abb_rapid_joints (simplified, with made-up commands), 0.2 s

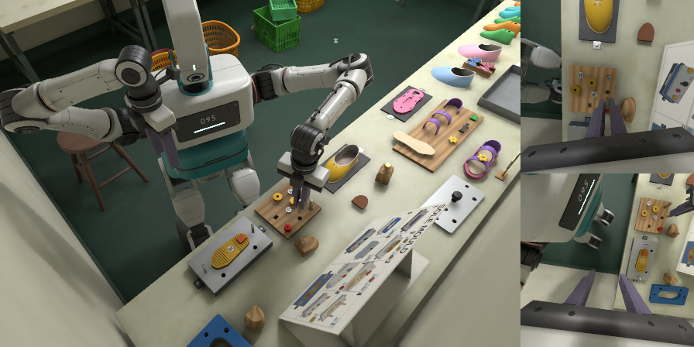R joints 150 35 -99 99 -37 108 -43, 300 -150 309, 0 0 -100, 94 35 0, 57. L joints 122 36 -107 99 115 -88 2, 447 161 105, 0 0 -100, 83 55 0, 11. Torso joints 207. Base. Camera 943 -150 954, -59 23 -77, 40 92 -4
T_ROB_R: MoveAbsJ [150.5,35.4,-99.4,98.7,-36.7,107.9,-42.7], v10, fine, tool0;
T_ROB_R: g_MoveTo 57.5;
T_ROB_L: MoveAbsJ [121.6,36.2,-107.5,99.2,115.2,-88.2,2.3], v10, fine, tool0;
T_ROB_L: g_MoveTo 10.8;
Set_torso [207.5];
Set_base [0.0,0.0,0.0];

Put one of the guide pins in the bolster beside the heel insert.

T_ROB_R: MoveAbsJ [150.5,35.5,-99.4,98.6,-36.7,108.0,-42.7], v10, fine, tool0;
T_ROB_L: MoveAbsJ [123.7,28.9,-105.3,91.3,119.3,-91.6,2.4], v300, fine, tool0;
T_ROB_L: g_MoveTo 0.0;
Set_base [-0.1,0.0,0.0];
